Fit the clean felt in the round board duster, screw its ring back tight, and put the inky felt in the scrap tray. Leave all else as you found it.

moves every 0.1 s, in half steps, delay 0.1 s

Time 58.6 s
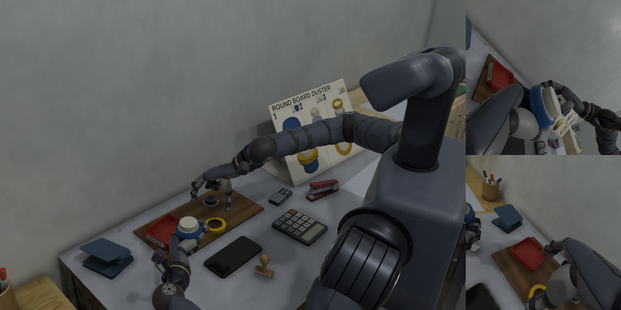C531 R483702521487598489403489523085t515497624i524597625m506597625r490540566l478539560e586655556 L479692481572479566564484425000t516455621i523443623m505457618r490456556l478458551e517709375

R505562548523462479500
R502554528517472485500
R501532512510486493500
hold
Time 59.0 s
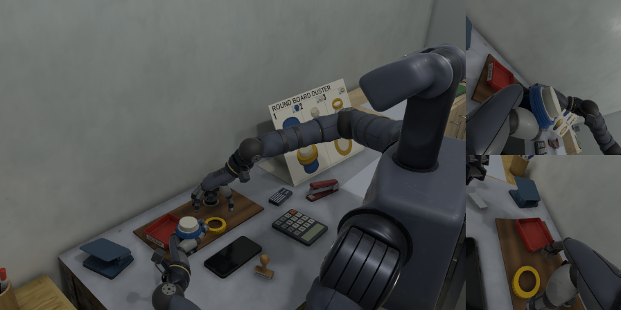C531 R484713529499600500400499501085t515497624i524597625m506597625r490540566l478539560e584654555 L479692481572479566564484425000t516455621i523443623m505457618r490456556l478458551e517709375

R502502498500500500500
hold
hold
R500514502t500503500i500497500m500497500
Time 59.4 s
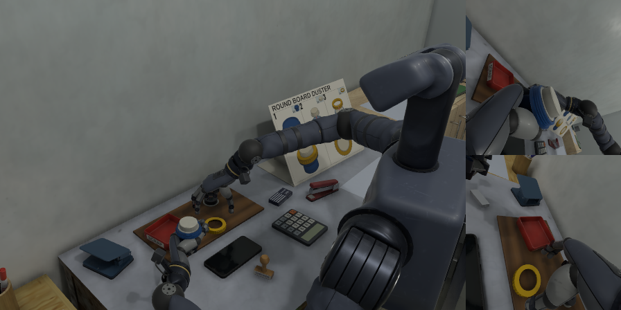C531 R484714528500600500400500501085t515497624i524597625m506597625r490540566l478539560e584654555 L479692481572479566564484425000t516455621i523443623m505457618r490456556l478458551e517709375

R502532502t500506501r500500499l500500499
R502546500t500502500
R502552500
R502546502l501500500e494514494
